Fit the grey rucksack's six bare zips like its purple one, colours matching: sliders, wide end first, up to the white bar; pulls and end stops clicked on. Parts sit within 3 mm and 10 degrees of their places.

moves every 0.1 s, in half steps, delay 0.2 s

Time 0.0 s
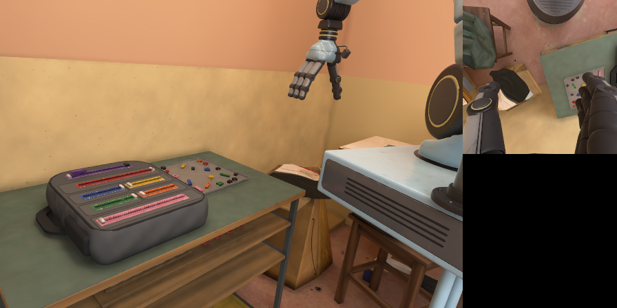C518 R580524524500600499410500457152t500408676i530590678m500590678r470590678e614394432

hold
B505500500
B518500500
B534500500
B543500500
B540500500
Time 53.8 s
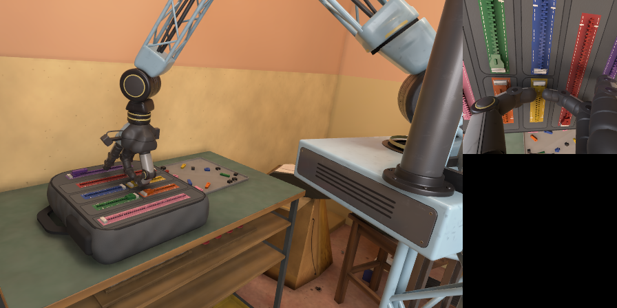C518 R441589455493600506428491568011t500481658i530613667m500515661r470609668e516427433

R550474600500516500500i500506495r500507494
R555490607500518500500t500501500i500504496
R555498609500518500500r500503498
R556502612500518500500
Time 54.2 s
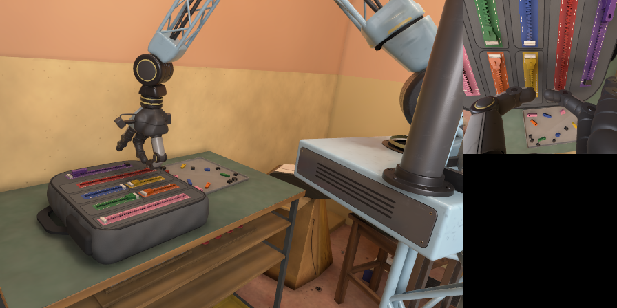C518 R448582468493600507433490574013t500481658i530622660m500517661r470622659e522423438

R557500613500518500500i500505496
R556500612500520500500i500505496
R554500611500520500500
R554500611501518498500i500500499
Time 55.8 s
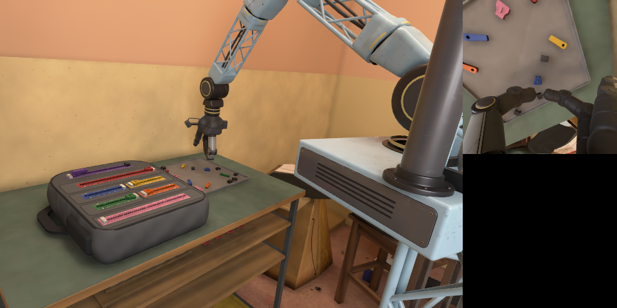C518 R487603547498600509472491596012t500481658i530617663m500517661r470625657e535445482

Ri500505496
Ri500506495
Ri500505496
Ri500505496
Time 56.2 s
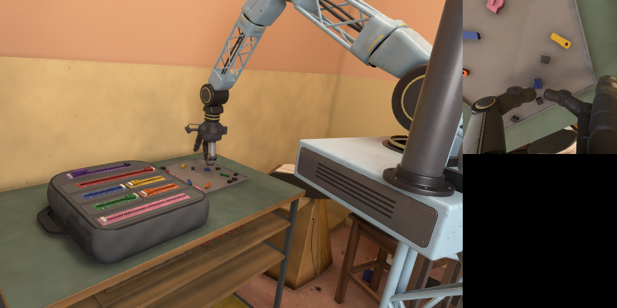C518 R487605546497600509472490596012t500481658i530617664m500517661r470625657e535446483

Ri500505496
Ri500505496
hold
hold
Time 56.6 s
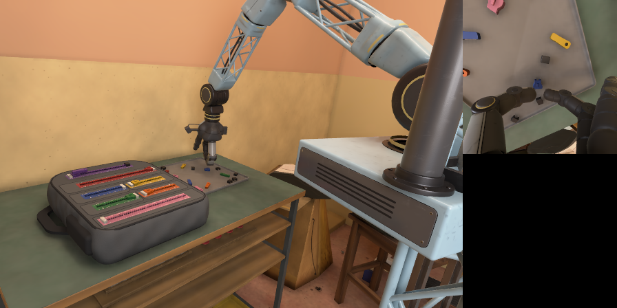C518 R487605546497600509472490596012t500481658i530622659m500517661r470625657e535446482

R501512498500498500500m500499500
R501526498500496500500t500502499i500500499m500496498r500498502
R500532500t500501500i500502498m500498500r500500499
R500528500500498500500t500501499m500498499r500500499
R500516500t500502499i500501499m500497499r500498502
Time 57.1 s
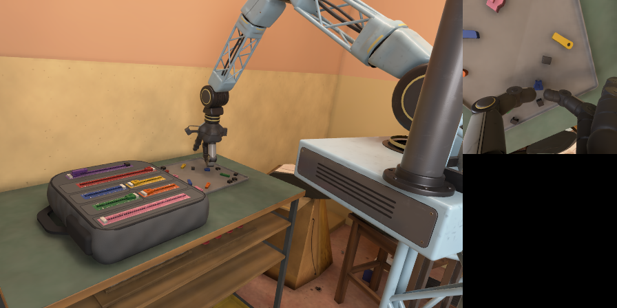C518 R487609546497600509471491595010t500482658i530621660m500515660r470624657e534449484

Rt500499500i500504497m500499500r500503497
Rt500501499i500502498m500498499r500503497
Rt500501501i500504496m500500501r500504496
Rt500504501m500496501
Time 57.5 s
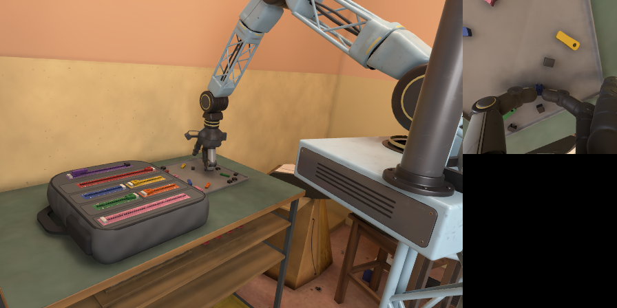C518 R487611546497600509470490595007t500483657i530622660m500513659r470621660e533450484

Rt500504501
Rt500505500m500495500
Rt500505500m500496500
R500504500t500505500
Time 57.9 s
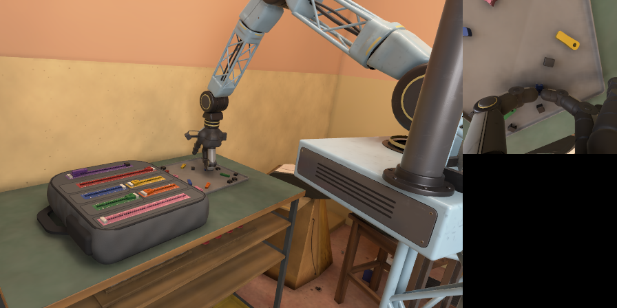C518 R487611546497600509470490595002t500485658i530624657m500511660r470620661e533450484

R500508500t500501499i500499501m500497498r500504496
Rt500501498i500494505m500495497r500501499
Rt500502498i500493506m500494497r500498501
Rt500502499i500492506r500497502
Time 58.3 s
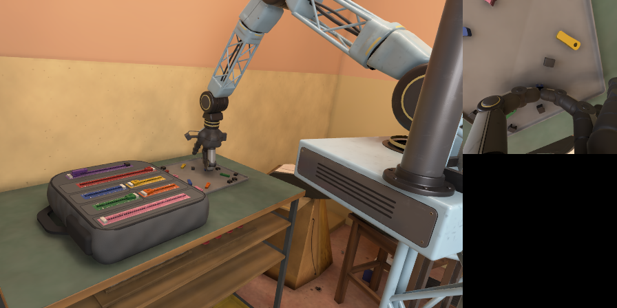C518 R487612546497600509470490595000t500489658i530624657m500509661r470620661e533450485

Ri500492506r500498501
R500502500t500503499i500492506m500493497r500501499
R500492500t500505498i500492505m500490495r500502499
R500476500i500492505m500489493r500501499
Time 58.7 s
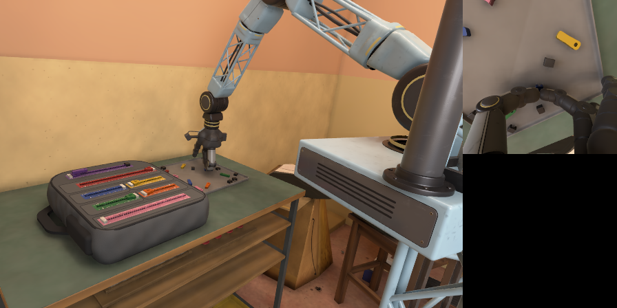C518 R487612546497600509470490595000t500488657i530614665m500509661r470611668e533450485

R500448497t500506497i500492505m500489494r500499500
R496424492t500506496i500492505r500497502
R485404476500496500500i500492504r500493504
R474398455500494500500i500493504r500493504e519428452
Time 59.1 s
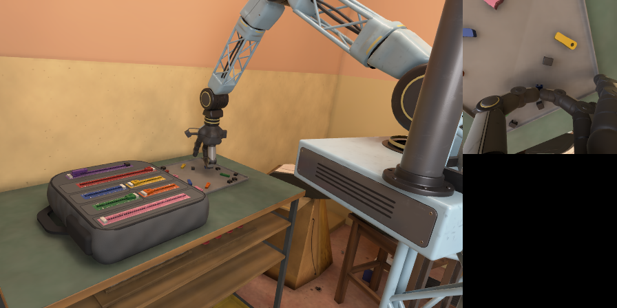C518 R487605546497600509470490595000t500488658i530605671m500508661r470610669e535444481

R457410430500492500500i500494503
R448434410498490499500r500494503
R437462397498488499500r500494503
R434480392498488499500
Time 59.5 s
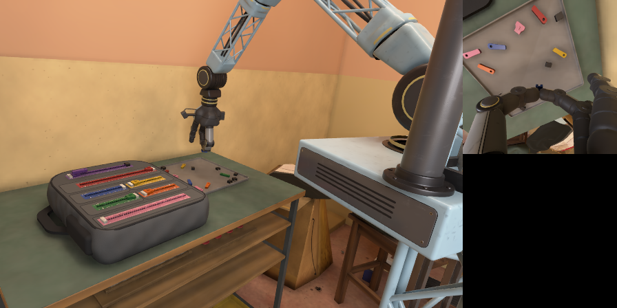C518 R482587538496599510467490594000t500488658i530597675m500508661r470604672e538433473

R435492391498488499500i500499500r500496502
R432498391500488500500
R433502389500486500500
R433500389500486500500r500498501
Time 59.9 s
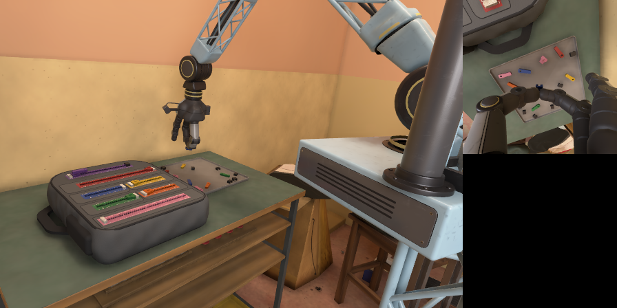C518 R467582513496600509458490590000t500488658i530595676m500508661r470597675e530426457

R432500391498488499500
R432500391497488500500
R433500389499486502500
R433498389500486500500
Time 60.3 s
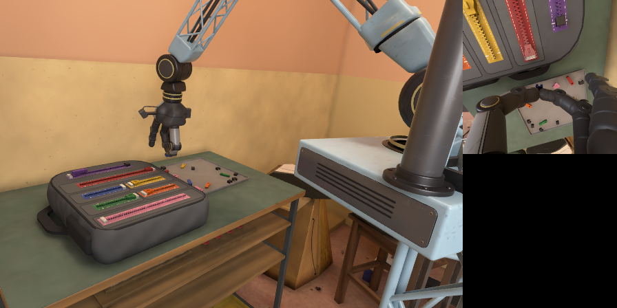C518 R453582490496600508450491586000t500488658i530594676m500508661r470596676e522426446

R432498388500488500500
R433500389500488500500
R435500391499486502500
R433500389499486502500
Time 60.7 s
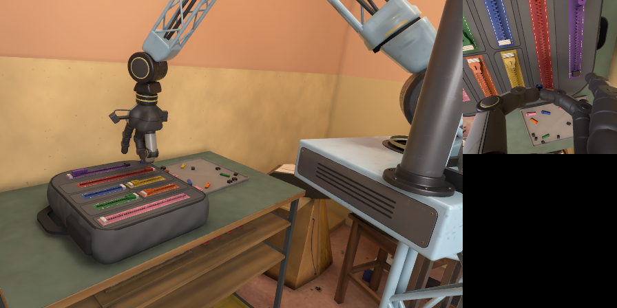C518 R438582467495600508442491581000t500488658i530594676m500508661r470596676e515427433

R433502389499488502500
R433500389500488500500
R434500392500488500500
R439504399500488500500
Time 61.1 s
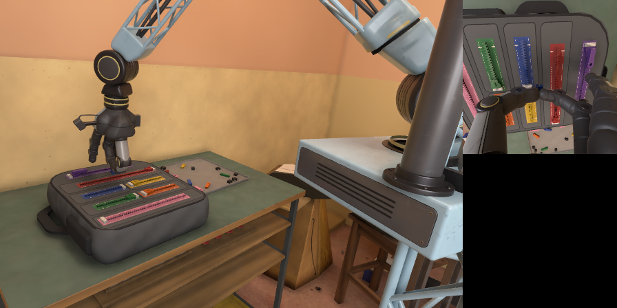C518 R426582448494600507435491576000t500488658i530594676m500508661r470595676e510430425

R457516427499490502500
R477526458
R490520487
R498508496
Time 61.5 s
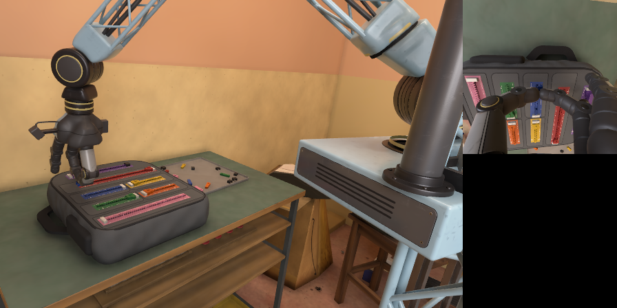C518 R414584427494600507429491570000t500488658i530594676m500508661r470595676e504436415

hold
hold
hold
R500500500
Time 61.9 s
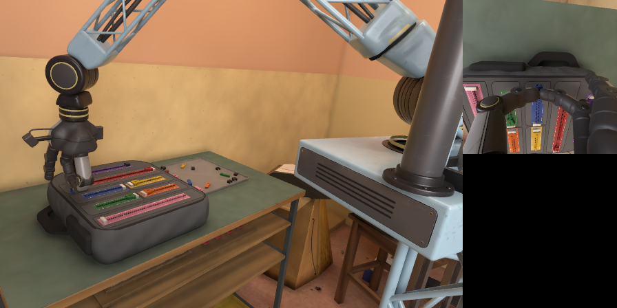C518 R413586425493600506429491570000t500488658i530594676m500508661r470595676e502437414

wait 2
R500516503500498500500
R501528506
R499532504
R500522503
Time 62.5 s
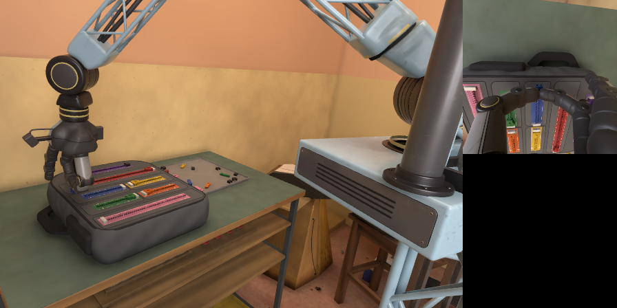C518 R413588426493600506428491569000t500488658i530594676m500508661r470595676e501439415

R508512506
R513506512
R518506516
R520506517
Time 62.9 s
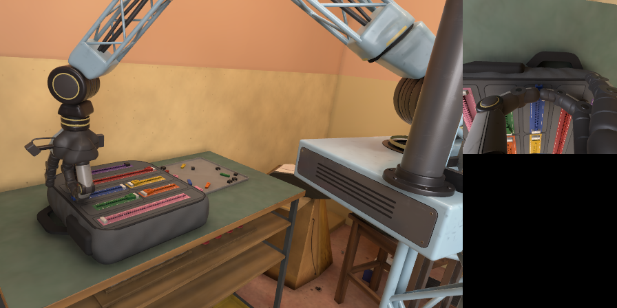C518 R413592427493600506428491569000t500488658i530594676m500508661r470595676e500440416

R523504522
R529504532
R542504544
R553504555e522480534
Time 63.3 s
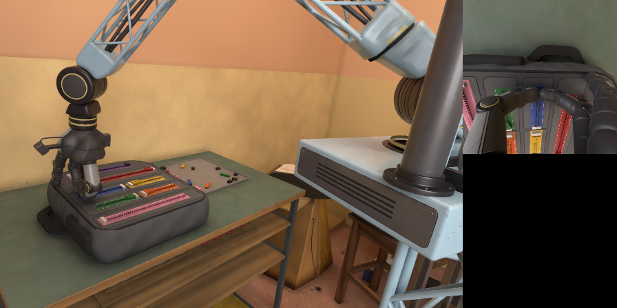C518 R417592430493600506428491569000t500488657i530594676m500508661r470595676e502438418

R557504558e524480538
R552504554501500498500e522482534
R538502539
R525502526
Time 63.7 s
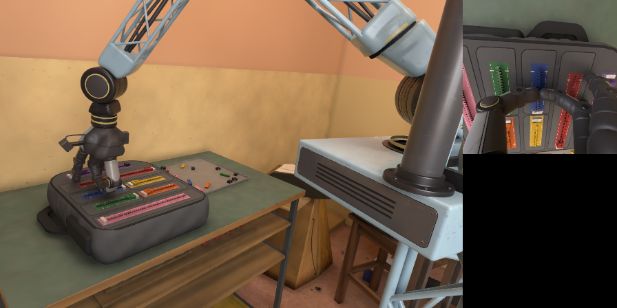C518 R427592440493600506428490569000t500488657i530594676m500508661r470595676e507434425

R512502514
R505502506
hold
hold
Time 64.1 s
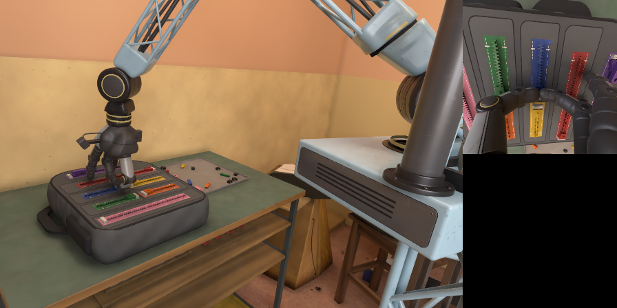C518 R431592445493600506428491569000t500488658i530594676m500508661r470595676e509433427

R502502501
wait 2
Rt500503499m500494497
Rt500501500m500499500
Rt500499500m500501500
hold
Rt500498500m500502500
Rt500498500
Rt500494500m500504500
Rt500494501m500505500
Rt500494501
Rm500504501
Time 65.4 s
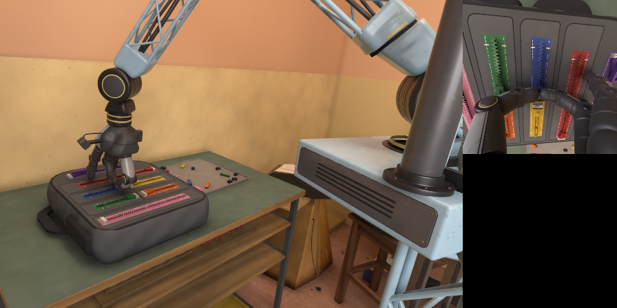C518 R431592445493600507428491569003t500485657i530594676m500511660r470595676e508433427

Rt500497501m500501500
Rm500499500
hold
hold
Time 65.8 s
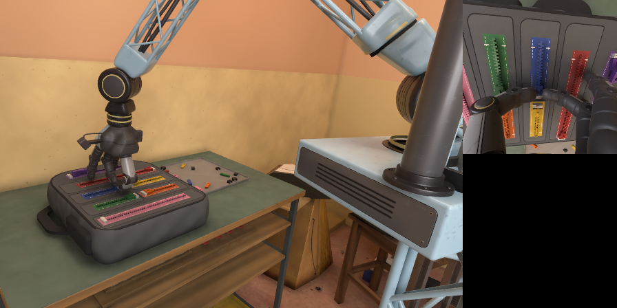C518 R431592445493600507428491569010t500481657i530594676m500514661r470595676e508433427

R500480503500504500500t500497501i500506497m500502500r500505497
R504460511500512500500t500496502i500517491m500504500r500516491
R515448539500540500500t500495501i500520489m500507500r500517490
R527456570498570499500t500495500i500519488m500507499r500516490
R533474593497590500500t500497500i500514490r500515489
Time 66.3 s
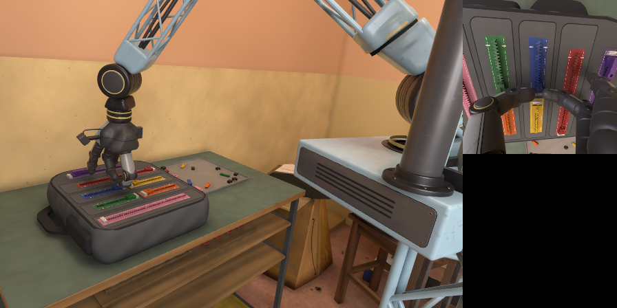C518 R432588446494600507431491572013t500479658i530601673m500515661r470601673e510430426

R535492599497600500500t500500499i500509492m500503500r500512491
R537500603497602500500t500501500i500505495
R536500602498602499500i500502498r500503497
R539500605498602499500i500503497
